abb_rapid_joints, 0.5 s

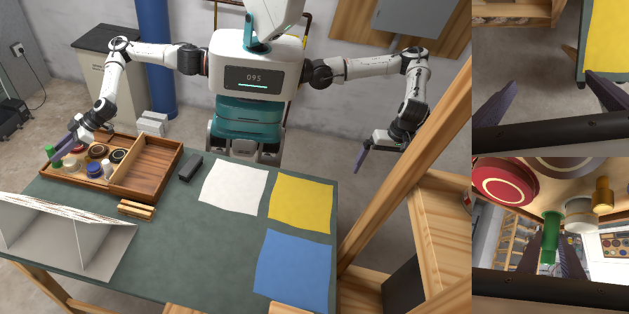R joints 107 112 -124 118 -162 64 -92, 360 -686 69, 43 -70 -57, 85 53 0, 30. L joints 11 106 -7 113 106 -88 21, 341 452 152, 0 0 -100, 0 -100 0, 128. Torso joints 344. Base. Camera 1053 -19 898, -69 -1 -73, -9 99 7
T_ROB_R: MoveAbsJ [107.3,112.0,-124.2,117.9,-161.7,64.4,-91.7], vmax, fine, tool0;
T_ROB_R: g_MoveTo 29.6;
T_ROB_L: MoveAbsJ [10.9,106.3,-6.6,113.5,106.5,-88.0,20.8], vmax, fine, tool0;
T_ROB_L: g_MoveTo 128.0;
Set_torso [344.0];
Set_base [0.0,0.0,0.0];

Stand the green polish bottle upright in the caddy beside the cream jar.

T_ROB_R: MoveAbsJ [105.3,110.8,-124.9,117.1,-163.0,63.4,-88.7], vmax, fine, tool0;
T_ROB_R: g_MoveTo 26.3;
